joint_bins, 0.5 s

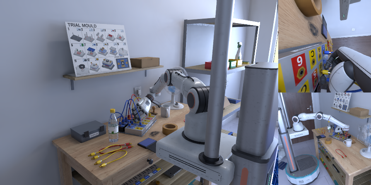R joints 35 77 44 -93 -122 30, 683 -194 51, 50 51 -70, -68 73 6, 14, tips 25 42 155, 25 90 156, 9 63 104, -14 57 95, -31 56 82. Torso joints 554. Base. Camera -325 842 641, 66 -71 -25, -74 -68 0

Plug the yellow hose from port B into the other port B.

127 110 151 116 147 107 19 127 130 128 128 127 128 128 127 129 128 128 129 128 127 130 128 128 128 128
